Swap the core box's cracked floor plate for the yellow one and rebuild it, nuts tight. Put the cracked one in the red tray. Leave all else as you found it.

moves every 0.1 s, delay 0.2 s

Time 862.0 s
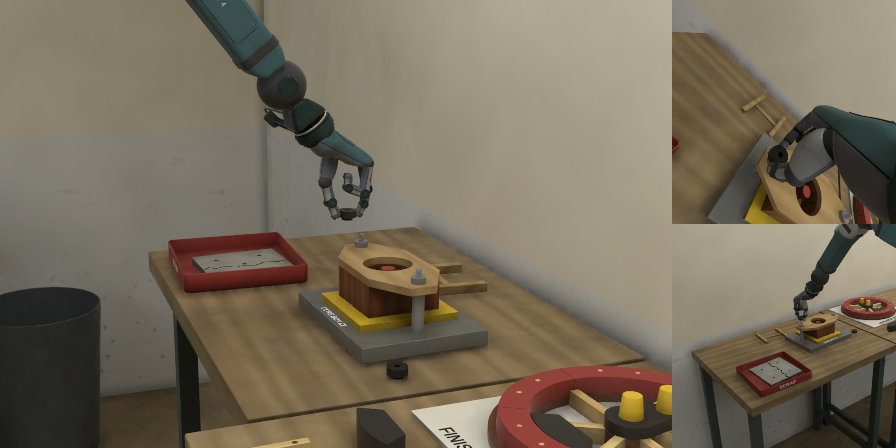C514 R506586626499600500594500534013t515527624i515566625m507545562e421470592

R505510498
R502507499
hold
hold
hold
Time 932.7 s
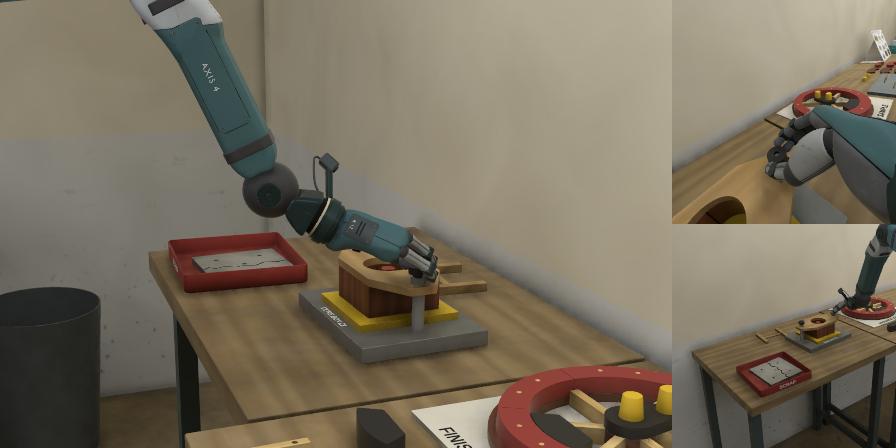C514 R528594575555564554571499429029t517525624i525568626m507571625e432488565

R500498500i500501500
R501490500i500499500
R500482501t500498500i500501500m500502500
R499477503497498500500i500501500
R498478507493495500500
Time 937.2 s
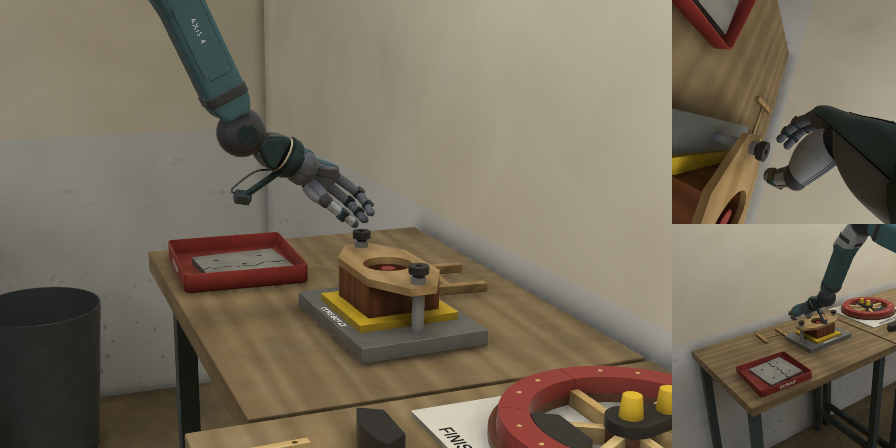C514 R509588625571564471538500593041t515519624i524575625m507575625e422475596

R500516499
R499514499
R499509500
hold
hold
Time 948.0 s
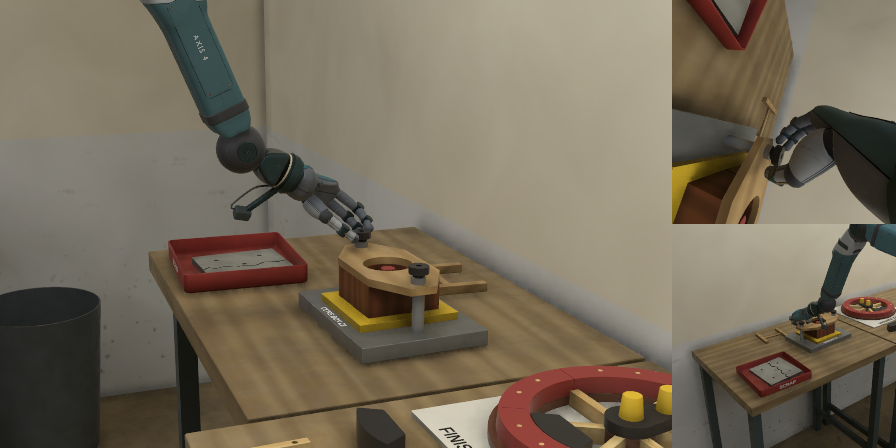C514 R509595625571565471538500593032t515524625i524571625m507571626e424480596

Rt501507497i499500499m499498497
Rt502515494i498497497m499494495
R500500500501501501500t502516494i498493497m499492496
R501499500503504506500t501517495i499490497m500489496
R502497500505507512500i499490498m500489497
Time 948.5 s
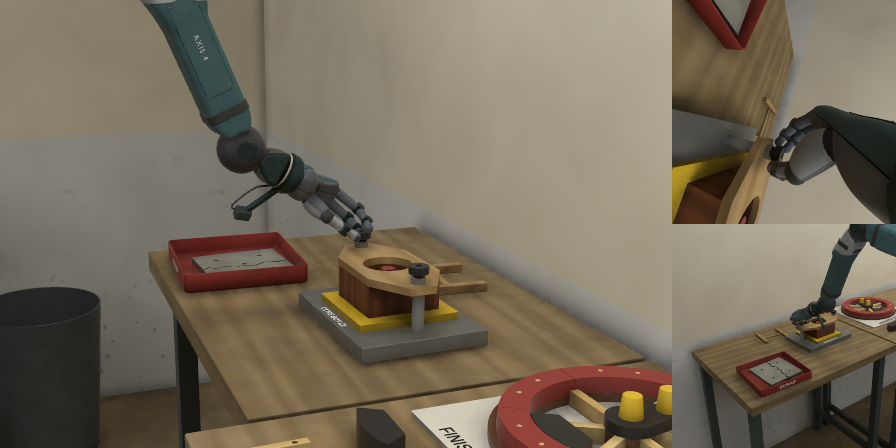C514 R509595625571565471538500593024t515530624i524568625m506569625e424480596

R502497500507509515500
R502497499508510514500t502517495i499492498
R503497499508511513500
R503497499508512513500
R503497498508513513500
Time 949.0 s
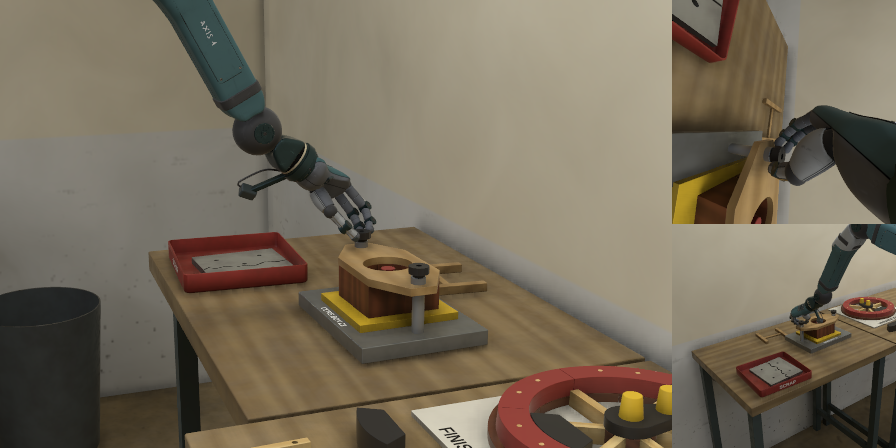C514 R509594625551581471550499586023t514529624i524566625m506568625e423478595

R503498498509513512500
R503498498509514510500
R503498497509514509500
R503499497509515509500t505518495
R503499497510515508500
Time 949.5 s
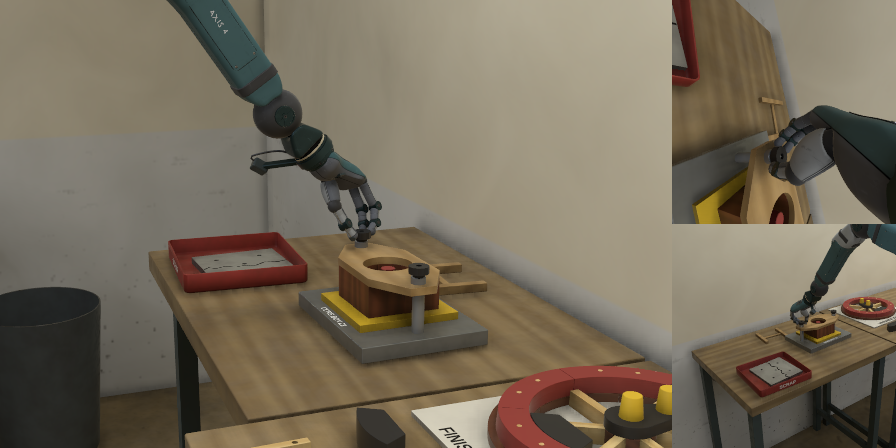C514 R509594625527593475569499573022t513529624i524565624m507567625e424477594

R503499496510516508500
R502499496509515507500
R501499497506509504500
Rt508517495
hold
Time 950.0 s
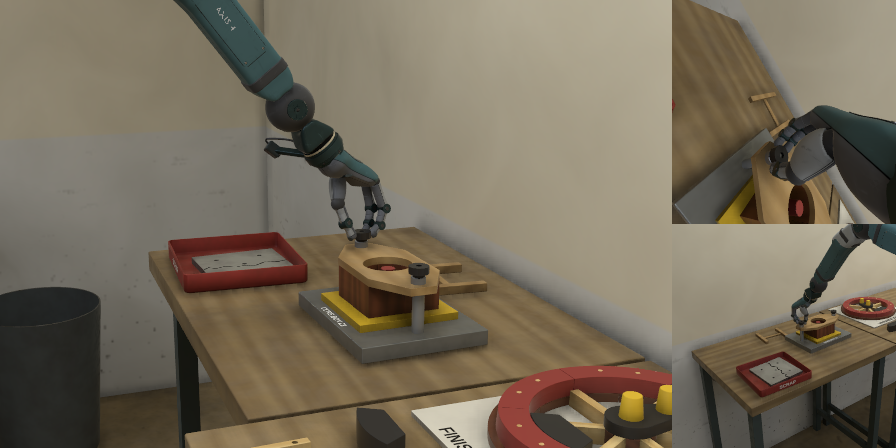C514 R509594625509599486585500553021t512530624i525565624m506568625e425478593

hold
R501499497504506502500
R502499497508512504500t509517495i498494499
R502500496509515505500
R502500496509515504500
R502500495510515504500t510518494
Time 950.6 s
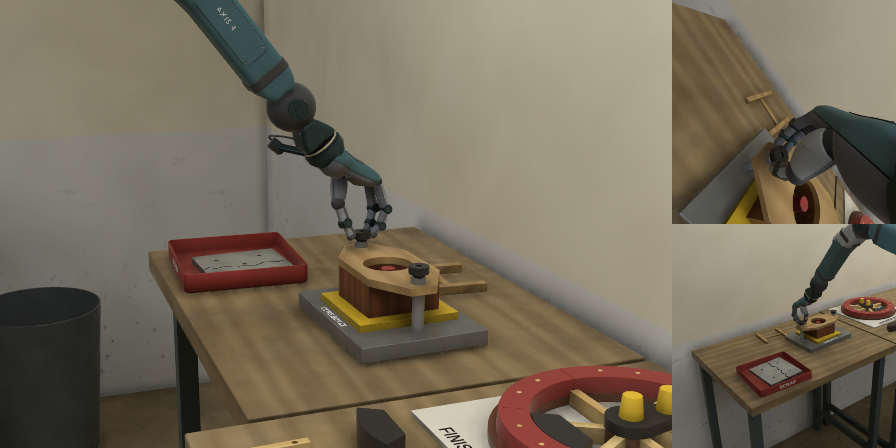C514 R509594625505600491589499546021t512530624i525565624m506568625e425478592

R501500495510515503500
R501500495510515503500
R501500495510515502500
R501500495510515502500t511518494
R500501494510514501500t506516495
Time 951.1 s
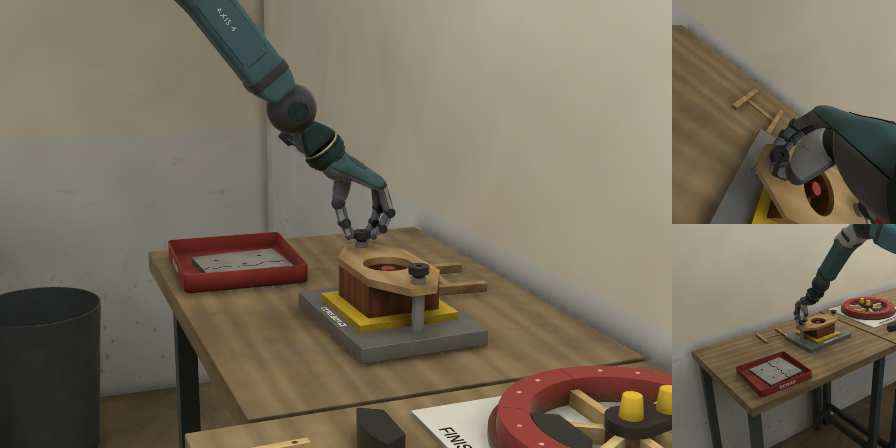C514 R509594625499600508598499522021t512530624i524565625m507568625e425478591

R500501494507509501500
hold
hold
Rt504512496i498495498m499491497
Rt501504499i499498499m500497499
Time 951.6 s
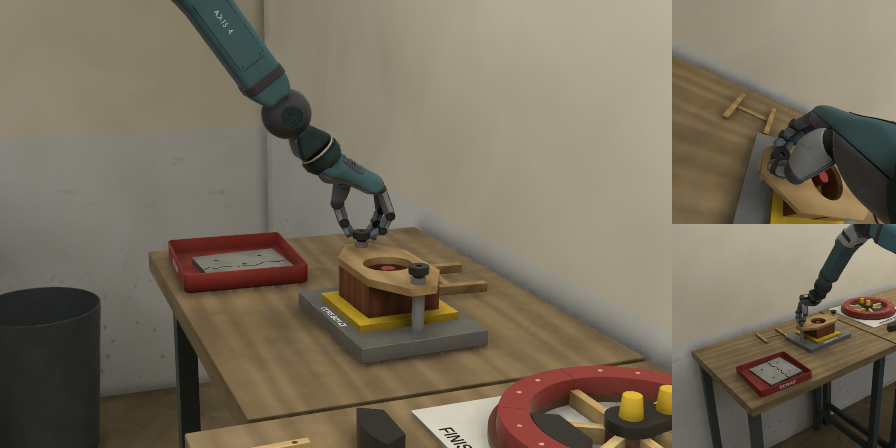C514 R510594625500598522600499504021t516531624i524565625m507569625e425478590

Rt500499500i500501500m500501500
R500500496t500497500i500502500m500503500
Rt500496500i500504500m500505500
Rt499492500i500506500m500506500
R500500499500500500500i499506500m500502500
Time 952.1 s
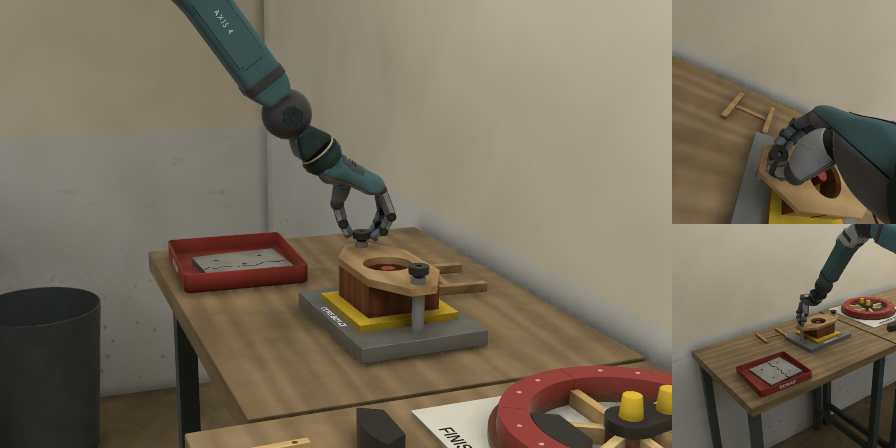C514 R510594624500598522600500504026t517528624i525568625m507571625e425478590

Ri499504500
R500498500i499501500
R500486500i500499500
R500474500
R500478500
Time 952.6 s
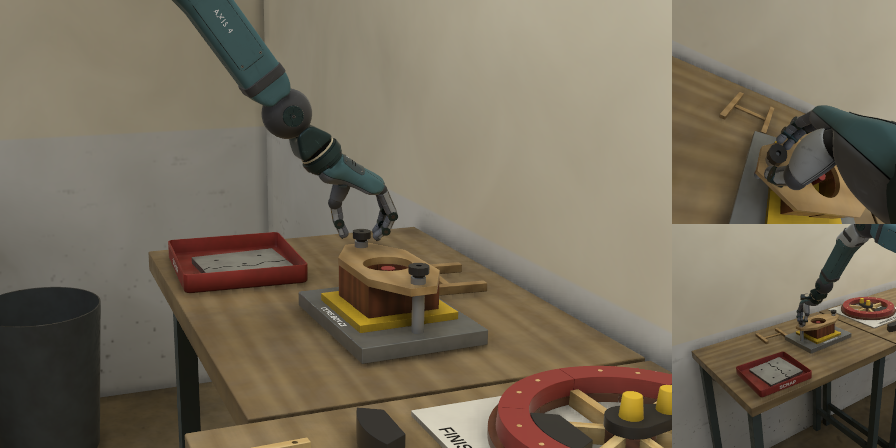C514 R510593624500598522600500503038t516521624i523574625m507574625e425478590

hold
hold
hold
hold
Rt499496501i499505501m499495498
